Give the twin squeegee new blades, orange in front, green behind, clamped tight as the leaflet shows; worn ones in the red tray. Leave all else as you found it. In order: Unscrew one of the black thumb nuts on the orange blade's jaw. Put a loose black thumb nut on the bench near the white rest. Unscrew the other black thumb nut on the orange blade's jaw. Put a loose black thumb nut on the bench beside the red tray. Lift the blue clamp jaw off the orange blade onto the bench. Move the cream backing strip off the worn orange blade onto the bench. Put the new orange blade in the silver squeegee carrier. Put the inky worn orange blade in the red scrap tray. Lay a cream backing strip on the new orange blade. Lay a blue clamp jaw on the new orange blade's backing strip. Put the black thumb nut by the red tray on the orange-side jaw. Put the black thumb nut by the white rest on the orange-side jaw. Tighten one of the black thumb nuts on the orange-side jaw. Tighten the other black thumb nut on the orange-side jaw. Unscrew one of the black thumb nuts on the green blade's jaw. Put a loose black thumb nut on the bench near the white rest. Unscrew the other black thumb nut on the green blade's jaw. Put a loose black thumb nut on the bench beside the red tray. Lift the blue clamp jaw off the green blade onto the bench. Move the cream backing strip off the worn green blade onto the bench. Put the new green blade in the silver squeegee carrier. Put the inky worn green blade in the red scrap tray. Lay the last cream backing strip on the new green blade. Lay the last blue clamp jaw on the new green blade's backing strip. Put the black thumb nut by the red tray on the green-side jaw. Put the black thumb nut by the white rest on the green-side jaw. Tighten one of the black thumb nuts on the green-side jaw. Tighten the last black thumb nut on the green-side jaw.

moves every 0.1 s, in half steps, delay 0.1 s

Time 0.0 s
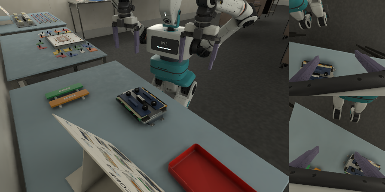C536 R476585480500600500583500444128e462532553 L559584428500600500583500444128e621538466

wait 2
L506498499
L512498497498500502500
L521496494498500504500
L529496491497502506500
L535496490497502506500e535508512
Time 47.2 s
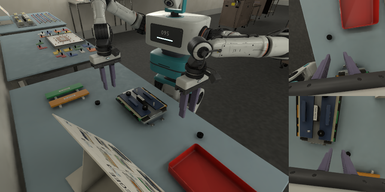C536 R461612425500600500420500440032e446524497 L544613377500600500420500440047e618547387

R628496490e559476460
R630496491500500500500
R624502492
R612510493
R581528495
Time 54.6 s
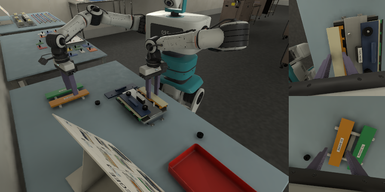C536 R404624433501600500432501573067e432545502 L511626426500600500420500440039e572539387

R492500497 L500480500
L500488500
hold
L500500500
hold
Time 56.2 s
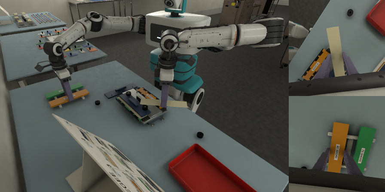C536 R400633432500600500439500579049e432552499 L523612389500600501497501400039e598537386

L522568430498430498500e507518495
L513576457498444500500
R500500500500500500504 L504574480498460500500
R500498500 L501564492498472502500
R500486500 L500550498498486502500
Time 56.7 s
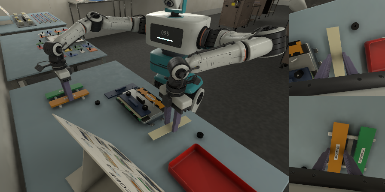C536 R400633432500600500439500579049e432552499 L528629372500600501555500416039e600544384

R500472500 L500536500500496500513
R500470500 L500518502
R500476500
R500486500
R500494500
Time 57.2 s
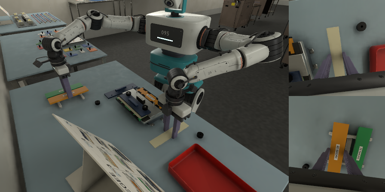C536 R400627432500600500439500579049e432549500 L528637372500600500560500420039e599547383

hold
hold
L498504504
hold
hold
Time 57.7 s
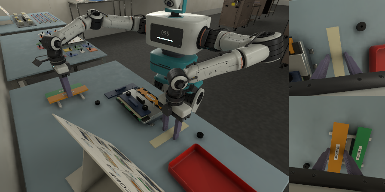C536 R400626432500600500439500579049e432549500 L528637372500600500560500420051e599547383

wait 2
R529492493500480500500 L500474504500506502495
R564484485500456500500 L502444514498514502500e517472510
R591476482500432502500 L510436550493536505500
R603474480500416500500 L516448588491560509500
R607472476500406498500 L510460608485580510500
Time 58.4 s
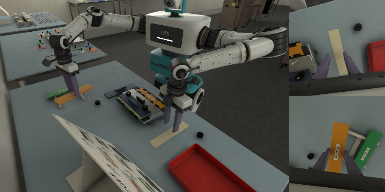C536 R412624430499600500417500556049e432545501 L529628377498600498548499413047e604543384

R607472476500404498500 L497470612481590510500e521484510
R601474479500408500500 L479476610477594507500e487472507
R597476481500414500500 L464476607475594505500e453462505
R587480482500428498500 L446480601474590501500
R572482484500444498500 L433484593474582501500
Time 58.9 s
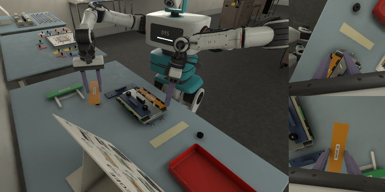C536 R441616423499600500404499472049e436540498 L526619407482597486468481407047e605536387

R556488488500460498500 L430500581478568499500
R541490491500472500500 L439516561482550500500
R523494495500486500500 L462538534490528501500e427502508
L485552510e460516497
R500500500500500498500 L498548500
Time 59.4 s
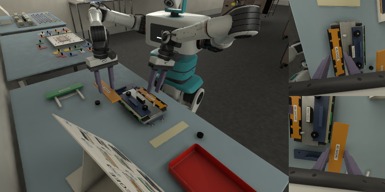C536 R455613420499600500420499440049e439539493 L511621426473594479425466444047e577529390

L500536498
L500518498
L502504500
L506504503
L509504505
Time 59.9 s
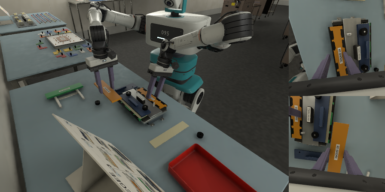C536 R455613420500600500420500440049e439539493 L511629426472594479425465444047e574533389

L513504508
L513504510
L509504505
L506504503
hold
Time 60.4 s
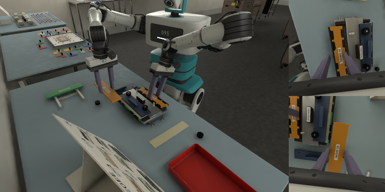C536 R455613420500600500420500440049e439539493 L513629427472594479425465444047e574533389

hold
L504500500
L502496500
L496498496
L489498491
L487500490
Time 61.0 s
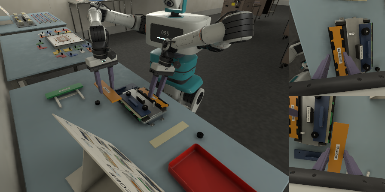C536 R455613420500600500420500440049e439539493 L513629427472594479425465444047e574533389

L489500491500500500515
hold
L498500498
hold
hold
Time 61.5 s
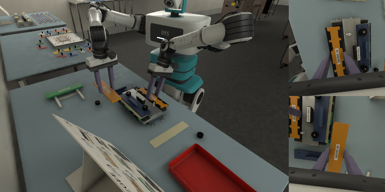C536 R455613420500600500420500440049e439539493 L510629425473594479425466444052e574534388

hold
hold
L500504500495500506500
L498508500491500511500
L498508500
L500508500500502504481
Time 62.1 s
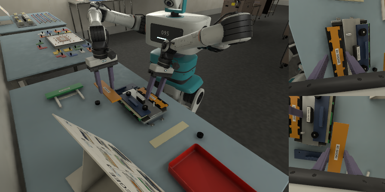C536 R455613420500600500420500440049e439539493 L510629425469592476426461445062e573534389

hold
hold
hold
hold
L502506502
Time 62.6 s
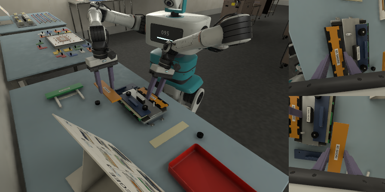C536 R455613420500600500420500440049e439539493 L510630425466591476427458446048e573535388

L502504502
L502496502
L502484502
L500476500
L500478500
L500488500
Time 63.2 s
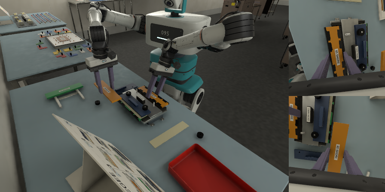C536 R455613420500600500420500440049e439539493 L510627425467591476427459446048e575533389

L500496500
hold
hold
L500466500e515474512
R506498501 L505436494
R530496503498500504500e508484497 L528438465500500496500
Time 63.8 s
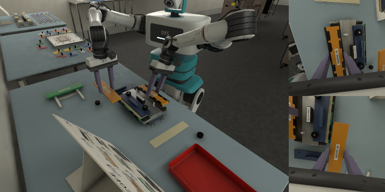C536 R455613420500600500420500440049e439539493 L510623425467591476427459446048e577530390

R558496505497500506500e517476494 L554456432503498494500
R584496508497500510500 L571478409505498494500
R602494510497500512500 L574494400505500494500
R610492510495500511500 L571504393505500493500
R613492511495500511500 L567506389503500490500e597556517
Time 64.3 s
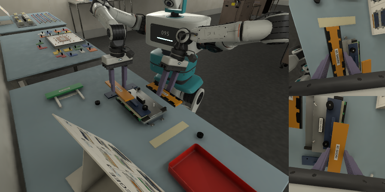C536 R472612422493600497420493440049e445533490 L524613407471593480425464444048e611536389

R611494513495500511500 L563508386503500490500e572544520
R605496512495500511500 L558506384503500490500
R596504509495500509500 L554508383503500490500
R579516509497500508500 L550508381505498489500
R550534506498500504500 L544506378505498491500
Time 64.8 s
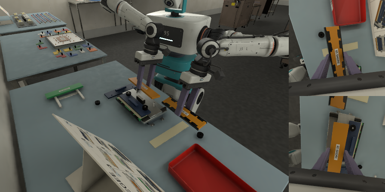C536 R502612424481598492422480441049e463525480 L541615376478596485422474443048e630549393

R520546502498500502500 L538506378503500490500e479492490
R506544501 L532506375503500490500e460484481
R500532500 L526504374503500490500e446484476
R500518500 L522504382501500492500e440488475
L516504391501500492500e432492476
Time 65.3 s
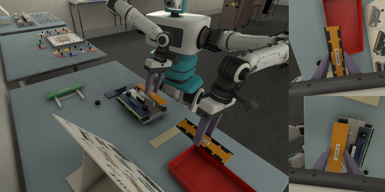C536 R509622425479597490422477441049e469528475 L551616342486599492421484441048e623548389

L511504407e430498476
L505502422498500496500
L503502438498500496500
L499502454
L497500475498500498500
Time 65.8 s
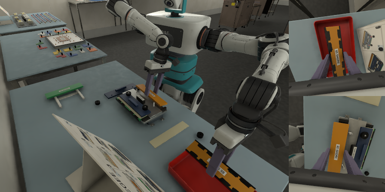C536 R509623425479597490422477441049e469528475 L554618319491599494420489441048e605548383

hold
R500498500
hold
R500500500 L500504500
R500504500 L500524498
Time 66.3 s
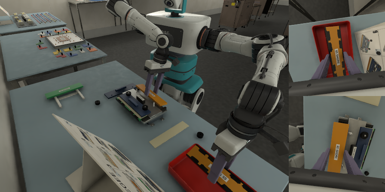C536 R509622425479597491422477441049e469528475 L554618316492599493420489441048e601549382

R500510500 L500548498
R500512498 L500558498
R500510498 L500556500
R502506498 L500546500e494512495
R502504496 L500536500500500500516
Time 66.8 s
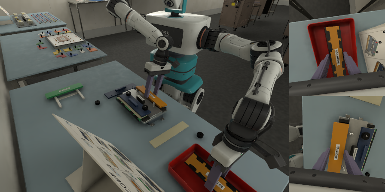C536 R509625425479597491422477441049e469529474 L554630315492599494420490441048e601554382

R500506498496500498500 L500518500
R500510500493498493500
R500510502493498495500
R500510502
hold
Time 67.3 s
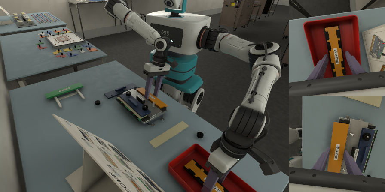C536 R509627424482597486422477442049e467530475 L554634315492599494420490441064e600555381

L500496500500500500488
L498466500
L497434506502496500500
L484424534504476500500
L468436567506452501500
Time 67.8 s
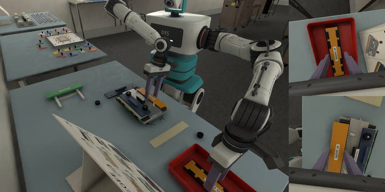C536 R509627424482597486422477442049e467530474 L554627316492599494421490440052e601552382

L460464590508434499500e528462515
L454492599508422499500e517468512
L452504605510416499500e507476509
L452508607510412499500e497478506
L452510607508412499500e490488501
